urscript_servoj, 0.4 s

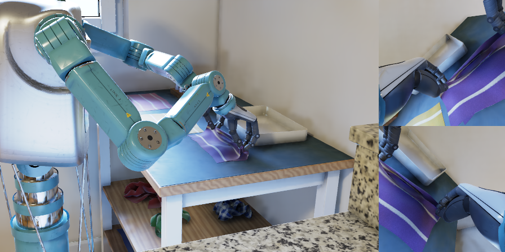R joints 41 33 -33 109 24 -80 34, 566 -206 38, 7 1 -100, 99 9 7, 0, tips 17 44 122, 21 57 125, 4 56 124. L joints 76 9 -84 92 25 -89 85, 551 -14 38, 8 1 -100, -99 -8 -8, 0, tips 15 -43 122, 21 -58 124, 5 -58 124. Torso joints 246. Base. Camera 34 -1385 508, 29 91 -31, 96 -29 2
servoj([0.7210, 0.5750, -0.5794, 1.9017, 0.4104, -1.3878, 0.5950]) # right
rq_move(255) # right
set_thumb([0.017, 0.044, 0.122]) # right
set_index([0.021, 0.057, 0.125]) # right
set_middle([0.004, 0.056, 0.124]) # right
servoj([1.3339, 0.1629, -1.4706, 1.6083, 0.4383, -1.5582, 1.4877]) # left
rq_move(255) # left
set_thumb([0.015, -0.043, 0.122]) # left
set_index([0.021, -0.058, 0.124]) # left
set_middle([0.005, -0.058, 0.124]) # left
set_torso([0.246])
set_base([0.000, 0.000, 0.0000])

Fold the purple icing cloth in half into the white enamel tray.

servoj([0.7462, 0.5401, -0.5935, 1.8028, 0.4062, -1.3493, 0.5730]) # right
set_thumb([0.018, 0.063, 0.113]) # right
set_index([0.020, 0.041, 0.118]) # right
set_middle([0.004, 0.050, 0.122]) # right
servoj([1.3207, 0.1523, -1.4621, 1.5169, 0.4511, -1.4851, 1.4488]) # left
set_thumb([0.018, -0.060, 0.114]) # left
set_index([0.020, -0.044, 0.118]) # left
set_middle([0.005, -0.052, 0.121]) # left
set_base([0.000, 0.000, 0.0004])
